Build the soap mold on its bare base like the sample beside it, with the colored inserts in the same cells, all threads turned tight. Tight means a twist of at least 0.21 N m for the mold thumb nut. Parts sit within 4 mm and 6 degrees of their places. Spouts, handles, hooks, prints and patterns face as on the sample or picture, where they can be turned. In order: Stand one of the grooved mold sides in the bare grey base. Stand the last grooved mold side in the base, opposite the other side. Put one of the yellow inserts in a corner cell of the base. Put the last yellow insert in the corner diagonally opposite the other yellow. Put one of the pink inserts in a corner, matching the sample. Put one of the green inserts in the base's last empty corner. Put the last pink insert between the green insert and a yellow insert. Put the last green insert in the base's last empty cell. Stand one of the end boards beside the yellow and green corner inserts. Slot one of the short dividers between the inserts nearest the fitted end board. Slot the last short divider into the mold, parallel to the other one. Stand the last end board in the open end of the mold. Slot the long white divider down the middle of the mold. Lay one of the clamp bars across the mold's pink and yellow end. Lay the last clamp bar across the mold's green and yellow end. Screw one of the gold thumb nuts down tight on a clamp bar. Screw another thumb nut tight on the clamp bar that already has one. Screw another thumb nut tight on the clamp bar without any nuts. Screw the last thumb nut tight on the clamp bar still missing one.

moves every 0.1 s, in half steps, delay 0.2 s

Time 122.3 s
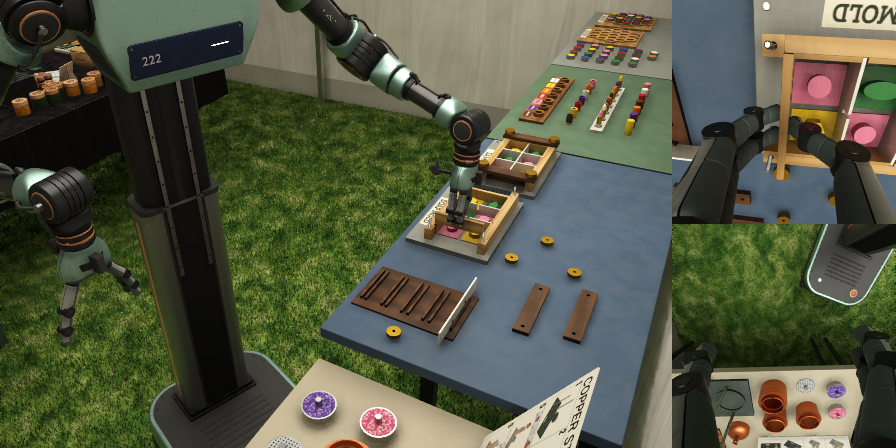C534 R390675444500600500548500588126t500425646i512574647m488574647e323621487 L566703554496600493550508586002t500510645i512491647m488491646e509616603

hold
hold
L497496499
hold
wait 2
L498502501
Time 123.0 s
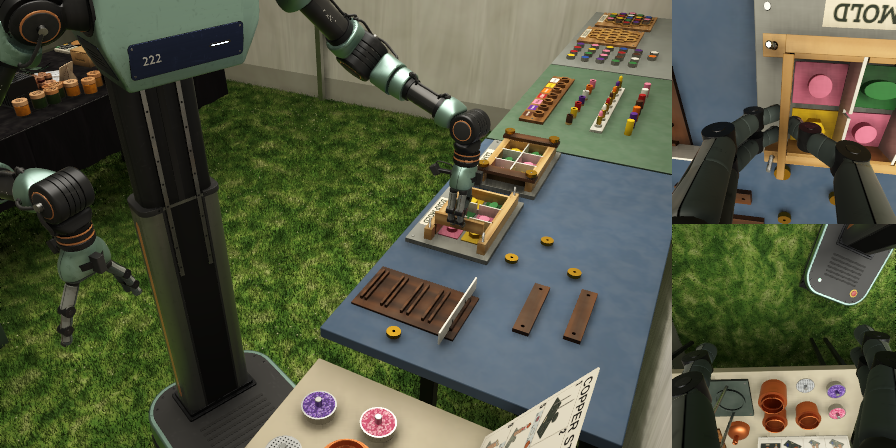C534 R390675444500600500548500588126t500425646i512574647m488574647e323621487 L566703554496600493550508586002t500510645i512491647m488491646e509616603

L498506501499498503500
L497510499
L498512501
L498508501
hold
hold
